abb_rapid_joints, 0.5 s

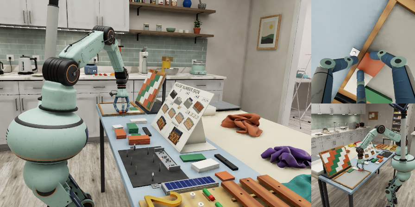R joints -47 50 83 -14 49 -25, 374 396 836, -1 -14 -99, 13 98 -14, 37, tips 0 -20 143, 28 9 146, -28 9 146. Torso joints 290. Base. Camera -69 -1125 1232, 41 89 -21, 91 -41 3
MoveAbsJ [-47.2,50.5,83.5,-13.8,48.5,-25.4], vmax, fine, tool0;
g_MoveTo 36.5;
Set_thumb [0.0,-20.2,143.0];
Set_index [27.9,8.7,146.1];
Set_middle [-28.1,8.5,146.3];
Set_torso [290.1];
Set_base [0.0,0.0,0.0];

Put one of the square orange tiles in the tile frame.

MoveAbsJ [-46.8,50.7,83.4,-13.8,48.3,-25.7], vmax, fine, tool0;
g_MoveTo 21.9;
Set_thumb [0.0,-19.6,142.3];
Set_index [8.9,5.4,139.3];
Set_middle [-8.3,5.4,139.6];
Set_base [0.0,0.1,0.0];
